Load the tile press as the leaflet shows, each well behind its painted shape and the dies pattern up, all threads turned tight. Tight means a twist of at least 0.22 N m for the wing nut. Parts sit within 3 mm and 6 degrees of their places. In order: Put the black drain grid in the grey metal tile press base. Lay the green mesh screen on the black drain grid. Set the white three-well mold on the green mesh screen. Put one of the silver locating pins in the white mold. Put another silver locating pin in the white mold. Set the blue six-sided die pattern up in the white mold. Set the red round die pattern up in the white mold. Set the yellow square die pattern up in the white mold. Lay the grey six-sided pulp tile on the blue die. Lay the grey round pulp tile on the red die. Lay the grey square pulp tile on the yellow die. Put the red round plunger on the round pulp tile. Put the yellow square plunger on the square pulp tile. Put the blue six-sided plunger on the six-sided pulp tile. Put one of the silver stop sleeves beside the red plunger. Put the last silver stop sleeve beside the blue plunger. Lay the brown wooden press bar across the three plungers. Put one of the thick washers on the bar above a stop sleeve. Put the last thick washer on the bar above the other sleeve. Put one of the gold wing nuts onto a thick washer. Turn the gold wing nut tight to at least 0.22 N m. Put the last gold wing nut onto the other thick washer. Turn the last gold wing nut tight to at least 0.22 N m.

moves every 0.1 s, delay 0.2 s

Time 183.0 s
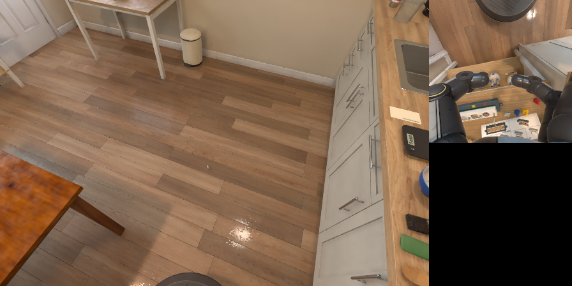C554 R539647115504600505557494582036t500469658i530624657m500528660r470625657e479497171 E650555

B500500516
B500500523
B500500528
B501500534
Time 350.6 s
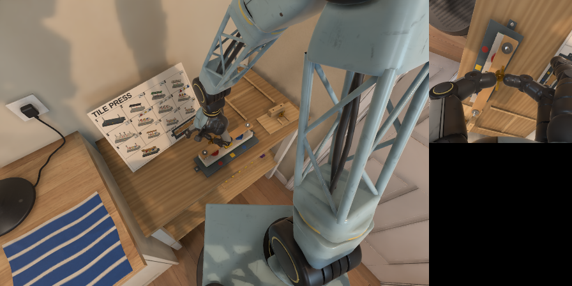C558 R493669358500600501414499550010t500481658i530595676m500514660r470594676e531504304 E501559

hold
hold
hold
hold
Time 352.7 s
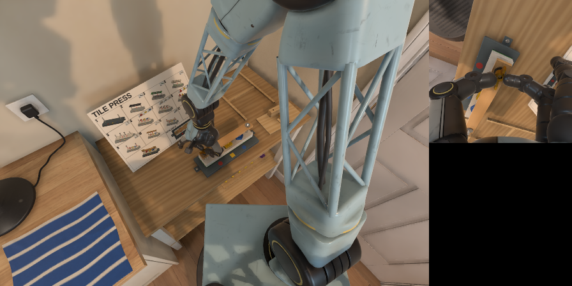C558 R487677353500600500414500550009t500482658i530595676m500514660r470594676e524507309 E501559

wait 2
Rm500491496
Rt500503498m500496498
Rt500499500m500500501
Rm500501500
Rt500499500
Rt500498500m500502500
Rt500497500i500502499m500503500r500502499
Rt500494500i500507497m500507500r500507497
Rt500492500i500516491m500509500r500515492
Rt500490500i500519489m500511500r500522487
Rt500489501i500516489m500511499r500519488
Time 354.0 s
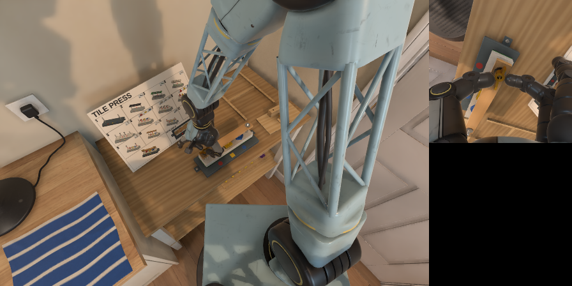C558 R487678353500600500414500550018t500477658i530599674m500519661r470598674e524507309 E501559

Rt500488502i500514489m500511500r500515489
Rt500488507i500510492m500512506r500509493
Rt500489511m500512512
Rt500489515i500504497m500508513
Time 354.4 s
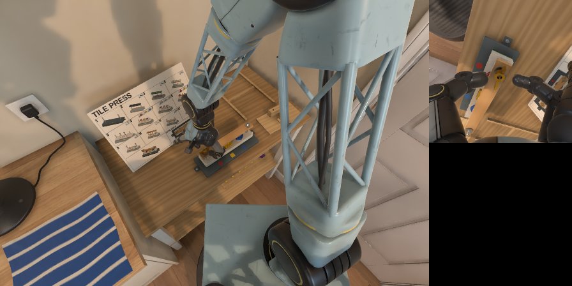C558 R487678353500600500414500550043t500465659i530619661m500532660r470620661e524507309 E501559

Rt500490511m500509511r500501499
Rt500494507m500507507
Rt500496503
hold
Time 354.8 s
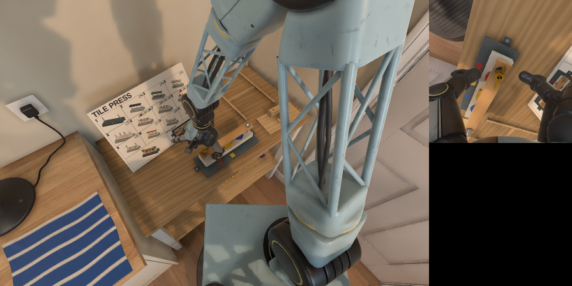C558 R487678353500600500414500550070t500452675i530625657m500545676r470624657e524507309 E501559

Rt500501499
hold
Rt500501499
hold
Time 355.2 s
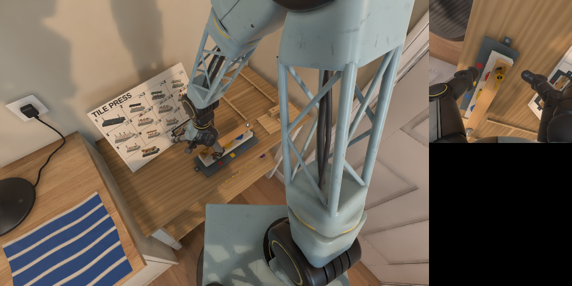C558 R487678353500600500414500550076t500449676i530625657m500549678r470624657e524507309 E501559

R500499500t500499500
R499498501
R497496502
R496496502
R495495502
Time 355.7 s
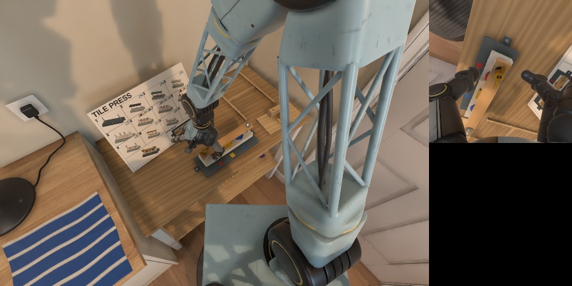C558 R487677353500600500414500550076t500450676i530625657m500549678r470624657e524507309 E501559

R495495502
R495495503
R495496503
R495498504
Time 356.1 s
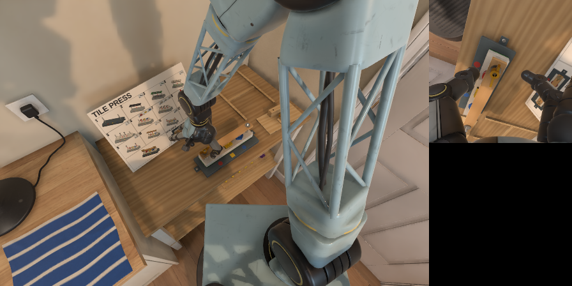C558 R485675354500600500414500550076t500450676i530625657m500549678r470624657e525507308 E501559

R496499503
R496500503
R496500502
R494500500
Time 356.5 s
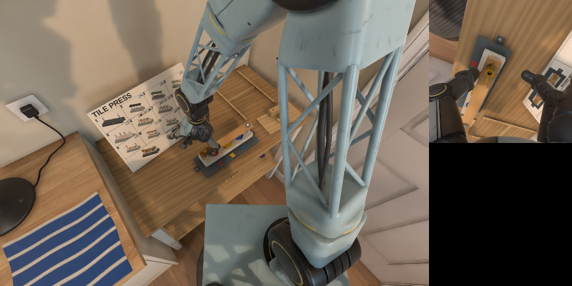C558 R483674355500600500414500550076t500450676i530625657m500549678r470624657e524507308 E501559

R493500497
R490500494
R487500493
R483500497
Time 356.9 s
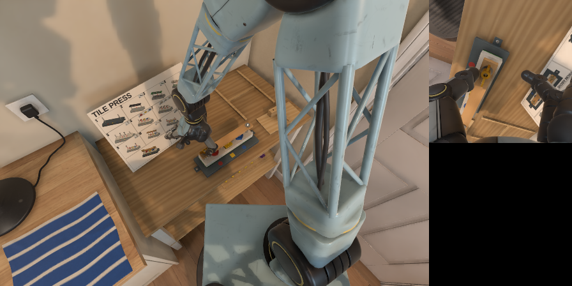C558 R481674355500600500414500550076t500450676i530625657m500549678r470624657e523508309 E501559

R480500503
R481500512
R485500520
R496500525
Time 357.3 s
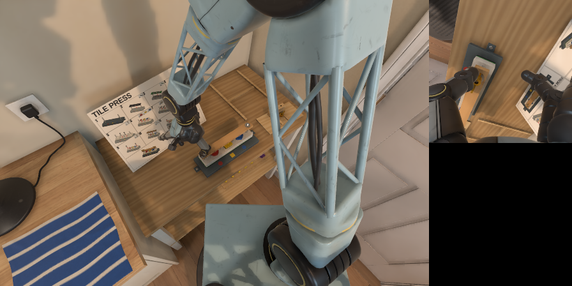C558 R473674355500600500414500550078t500447676i530625657m500549678r470624657e519509310 E501559

R508500525t500503500
R519500518
R527500508501500500500t500502500
R527500495
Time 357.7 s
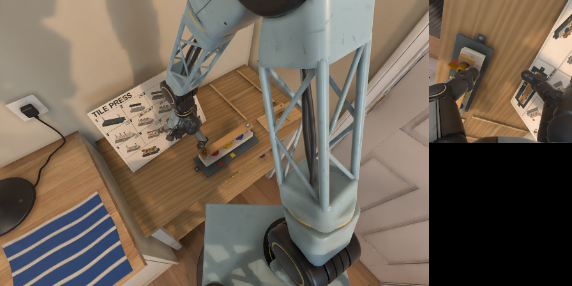C558 R474674364500600500414500551075t500450676i530625657m500549678r470624657e520511314 E501559

R523500484
R512500477t500498500
R501500473t500497500
R488500477t500496500
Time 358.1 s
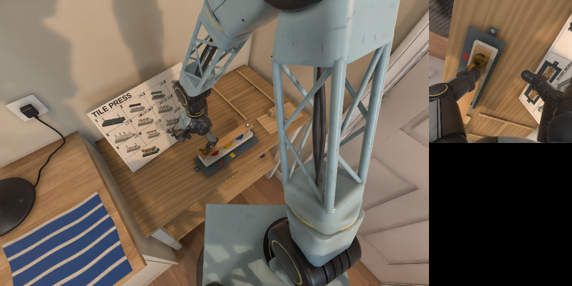C558 R483675359500600501414499551073t500452676i530625657m500549678r470624657e524508311 E501559

R479500483
R474501496t500497500
R474501508
R482500519
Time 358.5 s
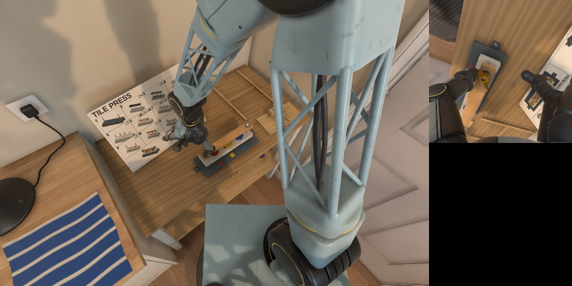C558 R477675353500600501414500551078t500448676i530625657m500549678r470624657e522508308 E501559

R491500526t500502501
R504500526t500504501
R516500524
R525500512t500503500
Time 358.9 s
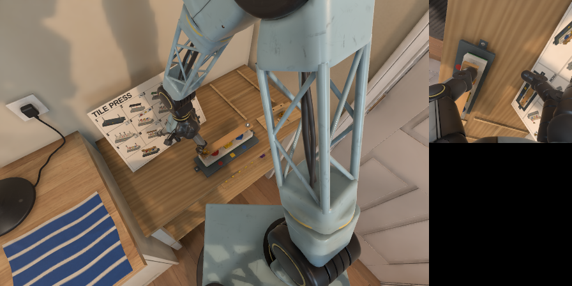C558 R472675361500600500414500551079t500447676i530625657m500549678r470624657e518511313 E501559

R528500500
R524500488
R517500479
R505500474
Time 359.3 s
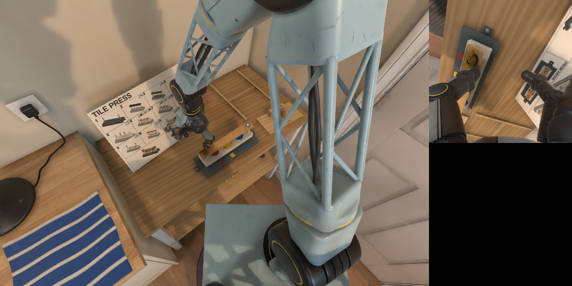C558 R480675364500600501414500551074t500452676i530625657m500549678r470624657e522510314 E501559

R493500474t500497500
R482500481
R475501491t500497499
R474501504
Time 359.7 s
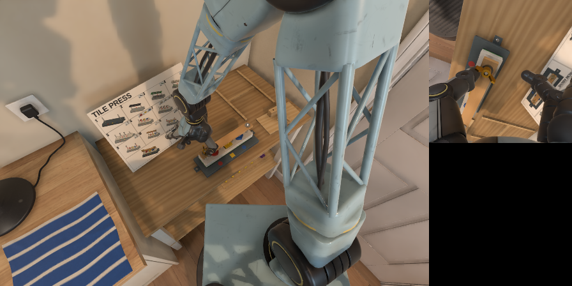C558 R481675354500600501414499551076t500450676i530625657m500549678r470624657e523508309 E501559

R478500515
R488500523t500502500
R499500527t500504500
R512500524t500505500
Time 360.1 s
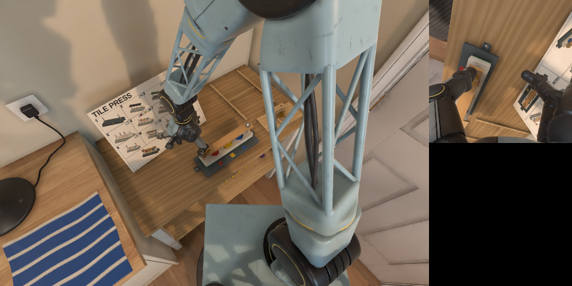C558 R471675356500600501414500551080t500445675i530625657m500549678r470624657e518509310 E501559

R523500518
R527500504
R526500492
R519501481
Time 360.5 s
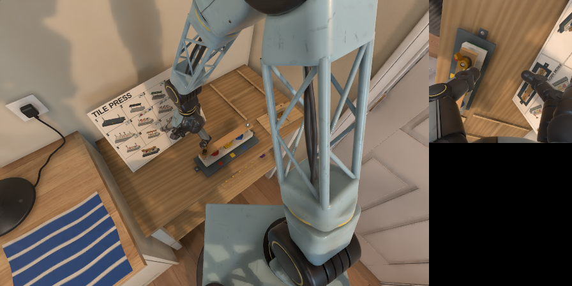C558 R478675364500600500414500551074t500452675i530625657m500549678r470624657e521511315 E501559

R511500474t500497501
R497500474
R486500478t500496501
R477500488
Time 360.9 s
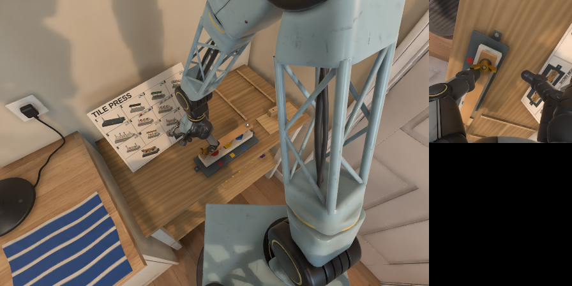C558 R483675357500600501414499551074t500451676i530625657m500549678r470624657e524508311 E501559

R473501499
R476500512
R483500521t500502500
R496500526
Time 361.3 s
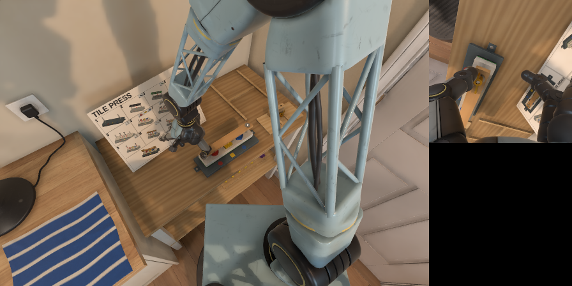C558 R473675354500600501414500551079t500446676i530625657m500549678r470624657e519509310 E501559

R508500526t500504499
R519500520
R526500510
R527501496
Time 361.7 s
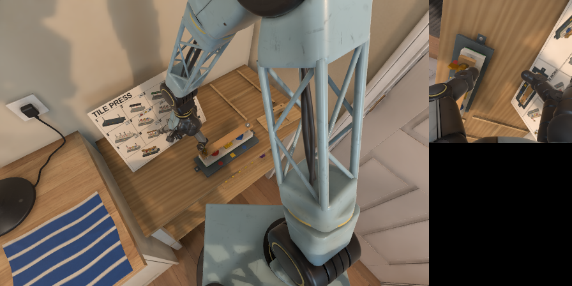C558 R473675363500600500414500551076t500449676i530625657m500549678r470624657e518511314 E501559

R524501485
R514500476
R503499472t500497501
R489500475
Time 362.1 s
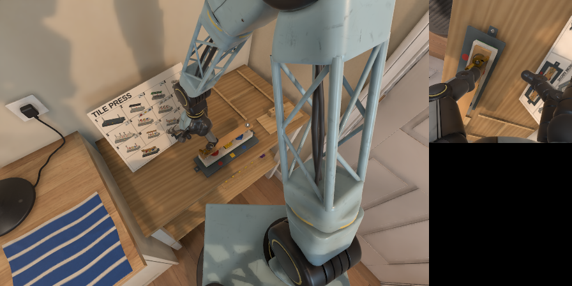C558 R482676361500600501414499551074t500452675i530625657m500549678r470624657e523510314 E501559

R478500482t500497501
R480500490t500498500
R489500496
R498500499
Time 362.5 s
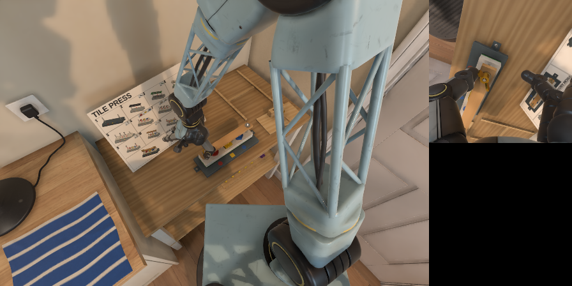C558 R478676352500600501414500551078t500448676i530625657m500549678r470624657e522508309 E501559

Rt500502500
hold
R497500502t500503500
R489500507
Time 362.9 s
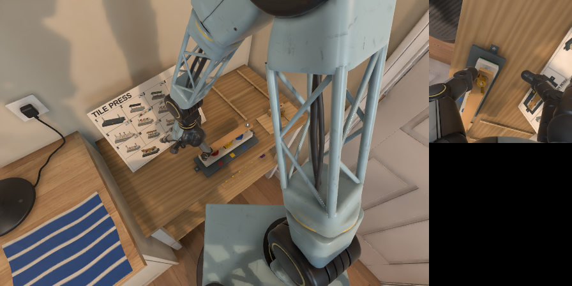C558 R476676351500600501414500551079t500447676i530625657m500549678r470624657e520508309 E501559

R482500513t500504499e489506506
R484500518e490506508
R491500520
R498500520t500506500
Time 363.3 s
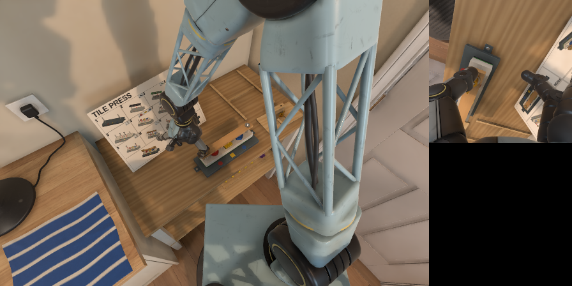C558 R472676355500600500414500551079t500447676i530625657m500549678r470624657e518509310 E501559

R502500519
R506499518t500509500
R508500515t500510500
Rt500510500
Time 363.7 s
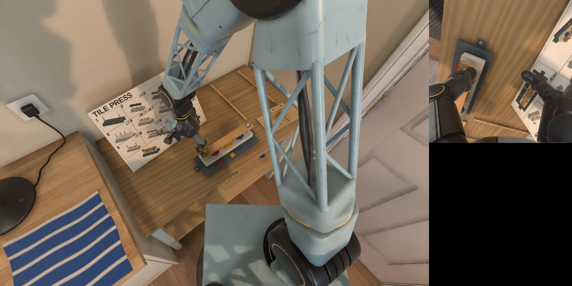C558 R471676361500600500415500553081t500445676i530625657m500549678r470624657e517512314 E501559

R505500510t500510500
R505500510t500510499
Rt500507499
hold
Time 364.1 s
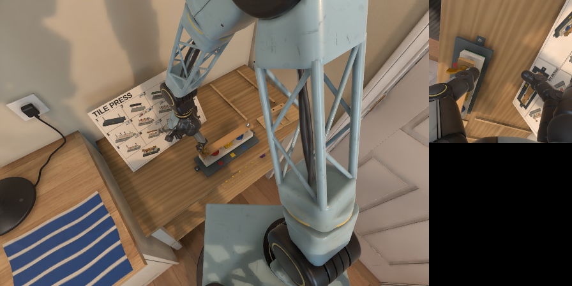C558 R472676362500600500416500554074t500452676i530625657m500549678r470624657e518512314 E501559

R502501500t500500499m500499500
R498500497t500499494m500496497
R495499495t500501489m500492492
R494491495t500504485m500490487
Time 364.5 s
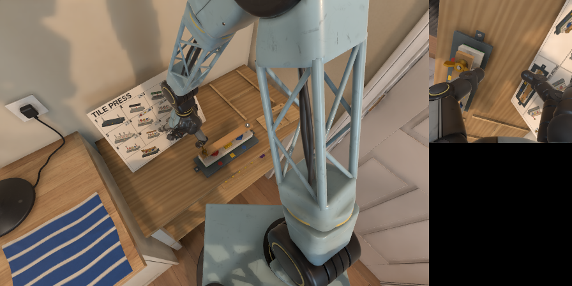C558 R472676364500600501414500552066t500459674i530625657m500549678r470624657e518512315 E501559

R497481497t500501493m500495493
R514479507500496501500t500500497m500496493
R536486518500492501500m500497494
R552496526499488501500t500499499
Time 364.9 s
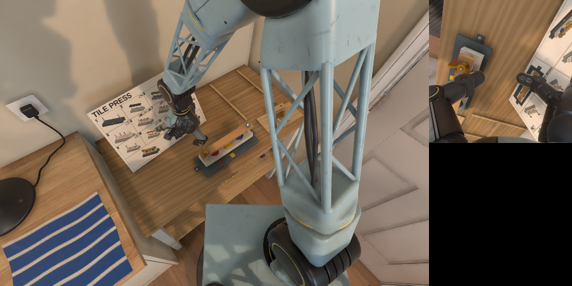C558 R472670363500600501413499549053t500461662i530625657m500538667r470624657e521509311 E501559

R558502529500486501500t500500498
R558505529500484500500t500501499
R557506529500483500500t500501503i500498502m500496498r500498502
R555506528500482501500t500501499i500499500m500500499r500501500
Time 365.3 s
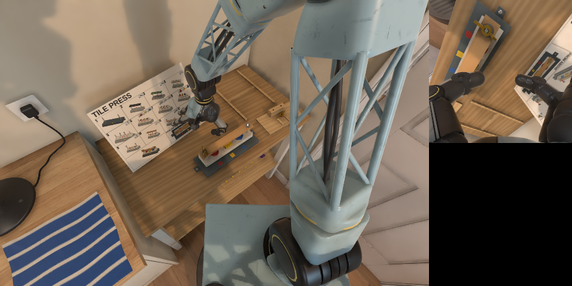C558 R491669373498600501406498535050t500462660i530625657m500535661r470624657e530508314 E501559

R554506528501482501500t500500499m500501500
R554506527501481501500t500501498i500501499m500502501
R555506527500481500500t500500499i500503497
R556506528500480500500i500503497
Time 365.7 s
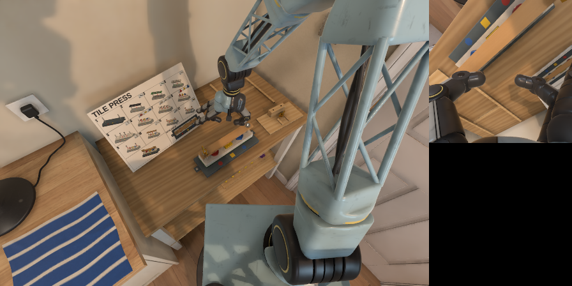C558 R513672385497600500400497509048t500463659i530620661m500534660r470624657e543510321 E501559

R557506529500480501500i500505496
R558506529500479501500i500503497
R559506530500480501500
R559507530500480501500i500504496e537516515
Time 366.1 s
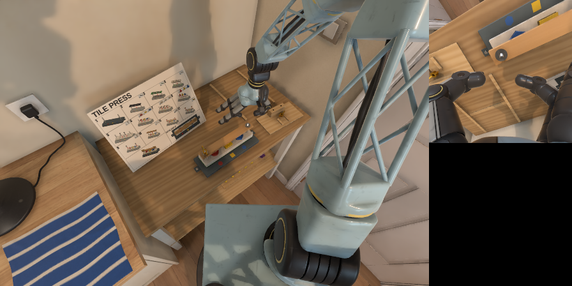C558 R536674396496600499402496481049t500463659i530621660m500535661r470623658e558514328 E501559

R558507530501481501500i500503497
R558509529501482500500i500503497
R557513529500483500500i500503497
R552520526500485500500i500503497
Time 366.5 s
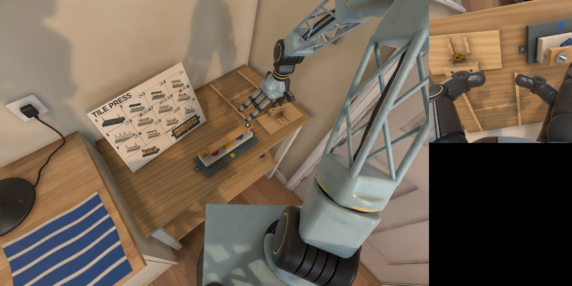C558 R560677409495600498411494454049t500463659i530620661m500535661r470623658e574520334 E501559

R541528521500488500500i500503497
R528531514500491500500i500506494
R513528508501494500500
R505520503501497500500
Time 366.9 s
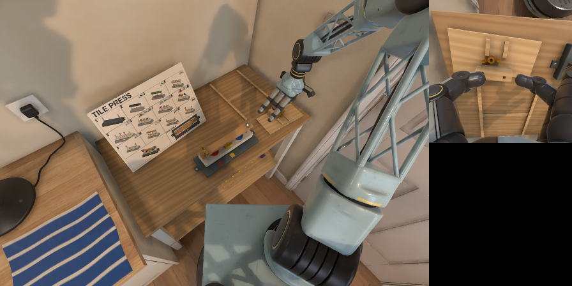C558 R579686419495600496422493437049t500463659i530617663m500535661r470623658e589531342 E501559

hold
R499502500
hold
hold
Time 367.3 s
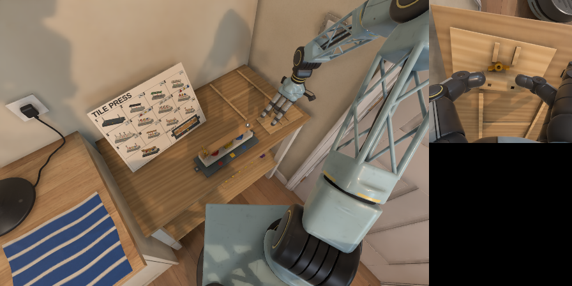C558 R581692420494600496425493434049t500463659i530619662m500535661r470623658e593538346 E501559

hold
R500501499
R500502499501500499500
R500504499
R500505500
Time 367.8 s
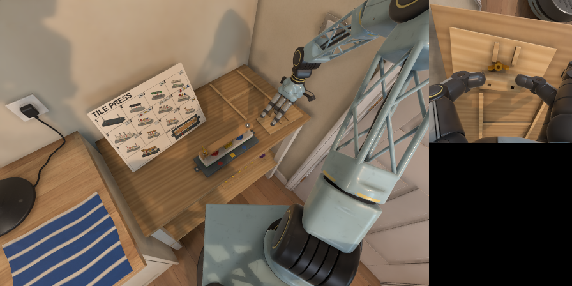C558 R581693420495600496425493434049t500463659i530619662m500535661r470623658e593537346 E501559

R500506500
R500506500
R500506500
R500506500
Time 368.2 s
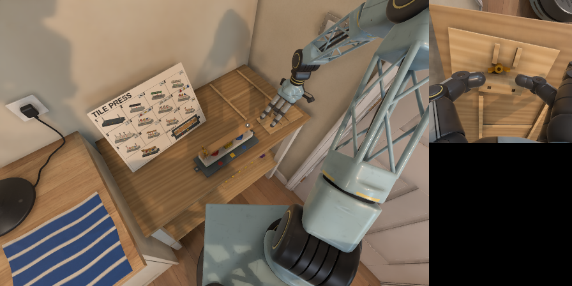C558 R581695420495600497425494434049t500463659i530619662m500535661r470623658e592538347 E501559

R500506500
R500506500
R500506500
R500506500
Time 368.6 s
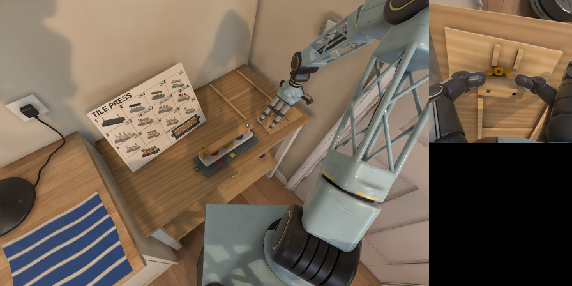C558 R581697420495600497425494434049t500463659i530619662m500535661r470623658e593540348 E501559

R500506500
R500506500
R500506500
R500506499
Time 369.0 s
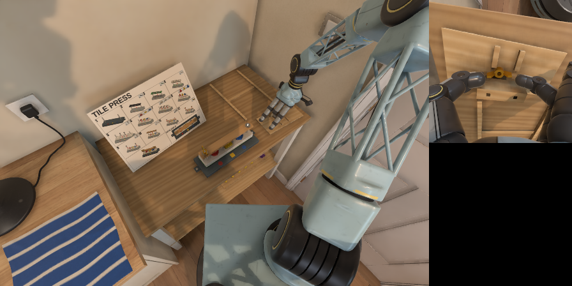C558 R581700420495600497425495434049t500463659i530619662m500535661r470623658e593541350 E501559

R500505499
R500503500
hold
hold
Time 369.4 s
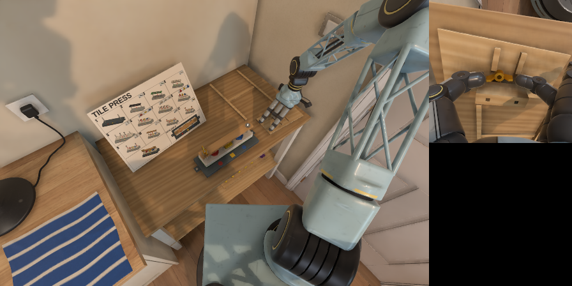C558 R581702420495600497425494434049t500463659i530619662m500535661r470623658e593542351 E501559

hold
Rt500503499m500497499
Rt500505499m500495499
hold
Rm500495500
Rt500503499m500499499
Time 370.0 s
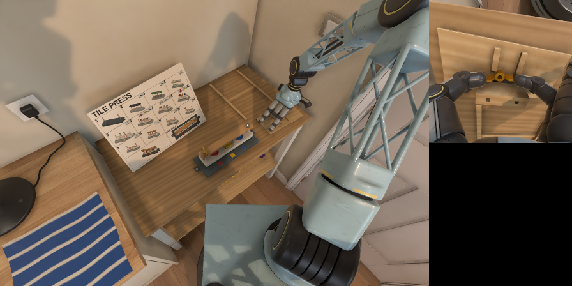C558 R581702420495600497425495434043t500465658i530619662m500532660r470623658e593543351 E501559

Rt500505499i500504497m500495498r500499500
Rt500507498i500499500m500491496r500495504
Rt500507498i500495504m500490496r500492506
Ri500492506r500493505
